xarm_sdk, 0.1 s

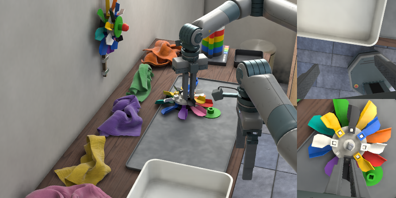R 610 -372 73, 0 0 -100, -94 -34 0, 15. L 492 232 227, 0 0 -100, 0 -100 0, 128. Camera 720 1313 1048, 2 -86 -51, -100 -3 0
right.set_servo_cartesian([609.8, -371.7, 72.9, 179.8, 0.0, -69.9])
right.set_gripper_position(100)
left.set_servo_cartesian([492.0, 231.6, 227.2, -179.9, 0.1, 0.0])
left.set_gripper_position(850)

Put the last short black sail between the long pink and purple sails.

right.set_servo_cartesian([609.8, -371.1, 65.8, 179.8, 0.0, -70.5])
right.set_gripper_position(1)
left.set_servo_cartesian([492.2, 231.6, 227.1, -179.9, 0.0, 0.0])
